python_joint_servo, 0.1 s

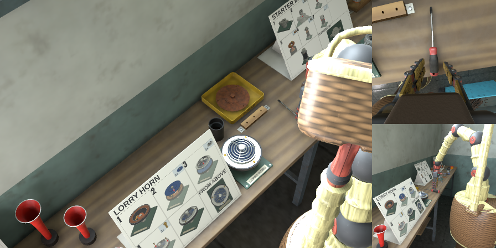R joints 20 17 44 82 0 36 -35, 566 -190 69, 1 0 -100, 26 -97 1, 54. Torso joints 260. Base. Camera -312 505 1552, 56 -14 -82, -34 -94 -7
arm.servo_j([0.342, 0.302, 0.763, 1.440, -0.002, 0.625, -0.604])
arm.gripper.move(0.054)
torso.move(0.260)
base.move(0.000, 0.000, 0.000)

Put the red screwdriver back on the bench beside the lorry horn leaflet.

arm.servo_j([0.342, 0.302, 0.763, 1.440, -0.001, 0.624, -0.604])
